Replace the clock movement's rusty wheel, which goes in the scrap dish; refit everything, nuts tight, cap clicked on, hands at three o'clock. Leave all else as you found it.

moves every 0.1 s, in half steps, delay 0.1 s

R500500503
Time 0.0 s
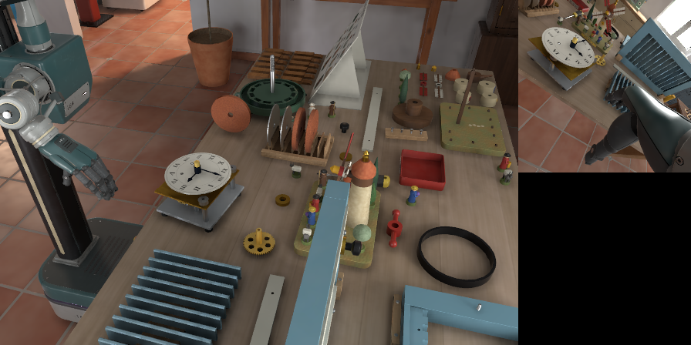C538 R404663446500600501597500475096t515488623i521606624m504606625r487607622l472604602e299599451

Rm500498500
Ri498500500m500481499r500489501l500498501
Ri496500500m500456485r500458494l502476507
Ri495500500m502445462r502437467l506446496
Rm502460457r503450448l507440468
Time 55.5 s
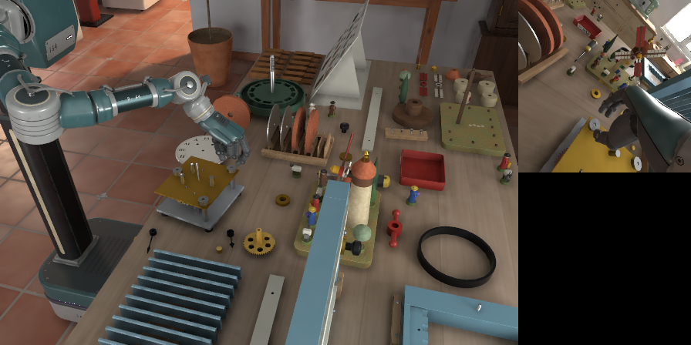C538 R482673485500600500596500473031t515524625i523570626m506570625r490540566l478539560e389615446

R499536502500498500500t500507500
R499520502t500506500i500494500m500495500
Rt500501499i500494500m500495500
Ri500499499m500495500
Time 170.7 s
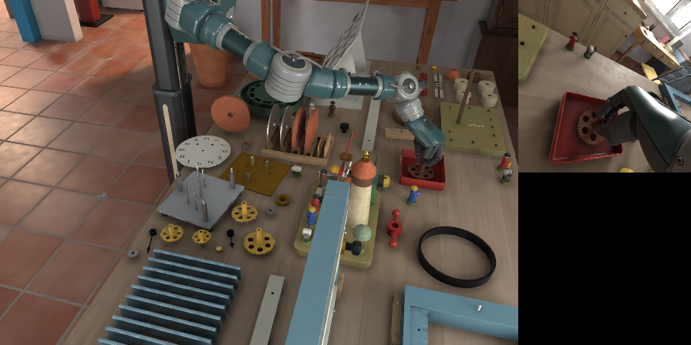C538 R618690504500600500577500436005t515535624i524554625m506555625r490543556l478542551e518622499

R499500502
R499504502
R497506503
R497498503
hold
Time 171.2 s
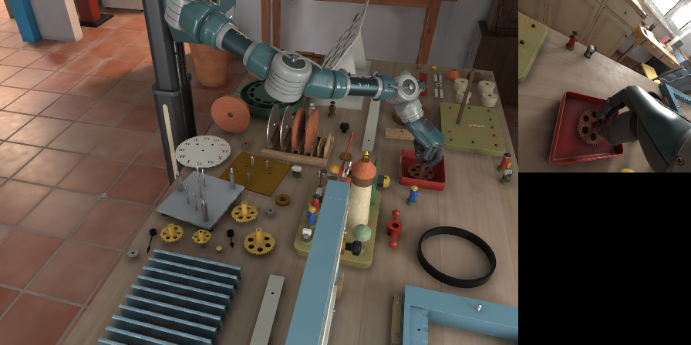C538 R618691504500600500577500436005t515535624i524554625m506555625r490543556l478542551e519623499

hold
hold
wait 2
Rt498509497i499498499
Rt499504499i500499500m500497499
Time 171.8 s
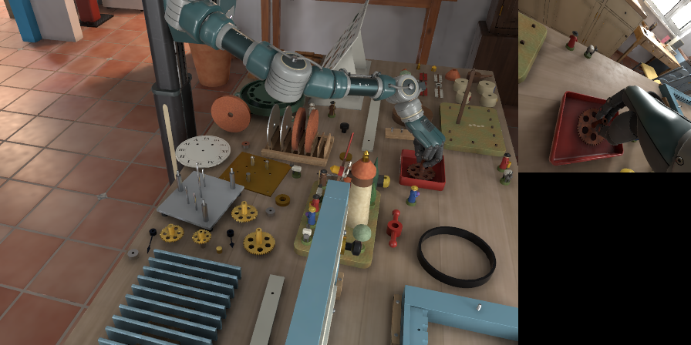C538 R618691504500600500577500436005t514535624i524554625m506555625r490543556l478542551e519623499

R496498502t501500500i500501500m500501500
Rt500499500i500501500
Rt500498500i500502500m500501500
R499498502t500498500i500502500m500502500
Rt500496500i500504500m500504500
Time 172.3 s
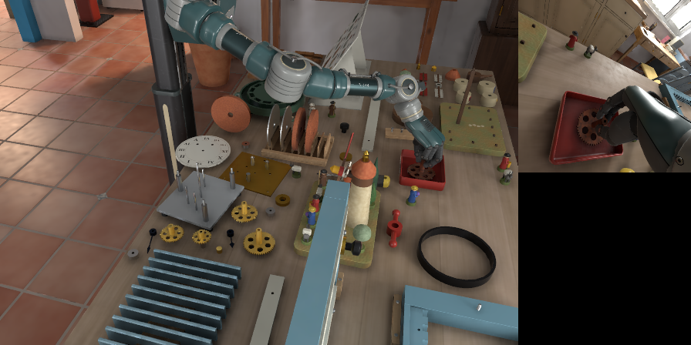C538 R617691504500600500577500436009t515533625i524556625m506557625r490543556l478542551e518623499

Rt500493500i500510500m500509500r500498503l501498503
Rt500495500r500499503l500499503
Rr500498506l501498505
Rr500499504l500499504
